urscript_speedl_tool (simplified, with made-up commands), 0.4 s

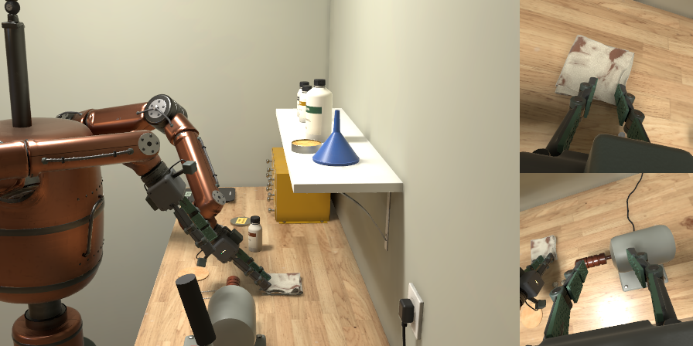R -124 538 1274, 57 82 1, 2 0 -100, 71. L 4 777 1548, 71 71 0, -1 0 -100, 34. Camera 811, 0 28 96, 100 1 0

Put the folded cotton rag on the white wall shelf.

right: speedl(in_tool([0.000, 0.000, 0.000, 0.00, 0.00, 0.00]), a=5)
right: rq_move(124)
left: speedl(in_tool([-0.009, -0.011, 0.011, 0.00, 0.01, 0.00]), a=5)
left: rq_move(212)
